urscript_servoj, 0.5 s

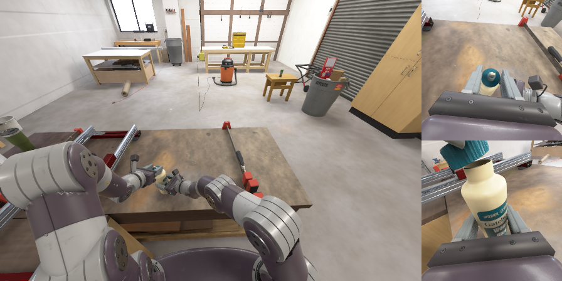R joints -38 34 69 45 146 45 17, 483 251 96, 45 85 -29, 88 -47 1, 61. L joints 25 3 30 127 130 44 17, 471 252 222, 83 -20 -53, -25 -97 -1, 41. Torso joints 808. Camera 27 -1 773, 76 -3 -65, -4 -100 0
servoj([-0.6601, 0.5907, 1.2125, 0.7834, 2.5540, 0.7924, 0.3023]) # right
rq_move(90) # right
servoj([0.4445, 0.0605, 0.5236, 2.2159, 2.2603, 0.7747, 0.2923]) # left
rq_move(143) # left
set_torso([0.808])

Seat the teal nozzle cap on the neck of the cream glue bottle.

servoj([-0.6602, 0.5986, 1.2135, 0.7797, 2.5551, 0.7965, 0.3008]) # right
rq_move(118) # right
servoj([0.4232, 0.0923, 0.5346, 2.1834, 2.2884, 0.7683, 0.2796]) # left
rq_move(170) # left
